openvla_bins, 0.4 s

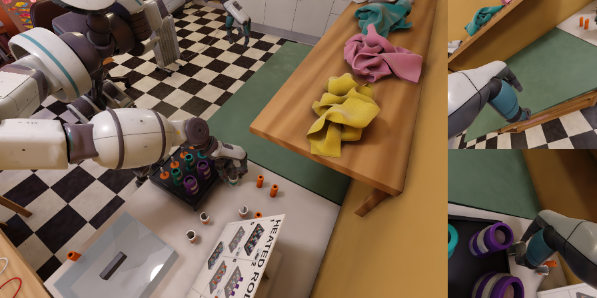R 37 99 782, 12 83 55, 97 -22 13, 17, tips 21 30 153, 23 81 154, 9 54 89. L 69 -512 1022, 3 62 78, -87 -37 33, 34, tips 21 -21 153, 21 -95 155, 9 -54 93. Base. Camera 722, -3 -62 -78

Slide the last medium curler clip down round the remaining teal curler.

114 88 97 126 97 90 4 128 129 128 128 128 128 128 128 123 128 128 128 128 128 128 72 128 128 128 128 128 128 128 128 128 128 128 128
